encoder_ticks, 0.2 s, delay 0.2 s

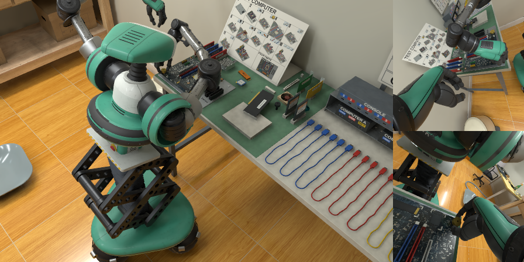R joints 110 -15 -85 61 128 -96 -88, 359 200 888, -1 -1 -100, -98 18 1, 12, tips 15 27 124, 15 66 126, 7 43 74, -10 40 66, -21 39 59. L joints 28 126 -7 100 158 -70 -63, 455 365 1025, 1 0 -100, -49 87 0, 13, tips 15 -33 125, 24 -61 126, 7 -61 126, -10 -41 66, -21 -39 59. Torso joints 129. Base. Camera -416 -951 1964, 44 51 -74, 76 -65 -1
3299,1873,1085,2748,3509,955,1043,12,15,27,124,15,66,126,7,43,74,-10,40,66,-21,39,59,2367,3479,1968,3182,3843,1246,1335,13,15,-33,125,24,-61,126,7,-61,126,-10,-41,66,-21,-39,59,129,0,0,2048

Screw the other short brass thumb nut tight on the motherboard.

3298,1870,1083,2746,3503,955,1039,0,15,36,123,16,53,123,7,43,73,-10,41,65,-21,39,59,2366,3479,1969,3182,3843,1247,1336,14,15,-32,125,24,-61,126,7,-60,126,-10,-41,66,-21,-40,59,129,0,0,2048
